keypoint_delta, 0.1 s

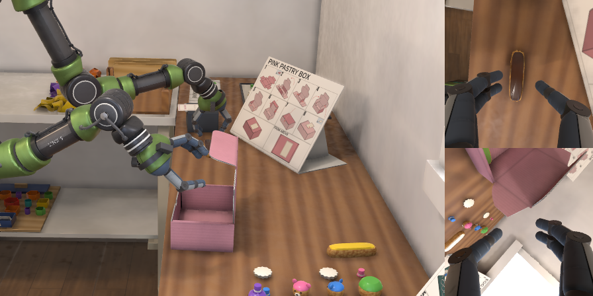R -33 581 1399, 79 42 44, -3 -70 72, 53, tips 0 -36 146, 12 35 147, -12 35 147. L -14 754 2135, -2 96 29, 100 -1 8, 52, tips 0 35 145, 12 -34 147, -12 -35 147. Base. Camera 1690, 1 36 93, 100 -3 0

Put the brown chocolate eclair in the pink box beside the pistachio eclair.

R500500500500503497500497503t500500500i500500500m500500500 L498537503495500500504500498t500497500i500503500m500503500 B500500500
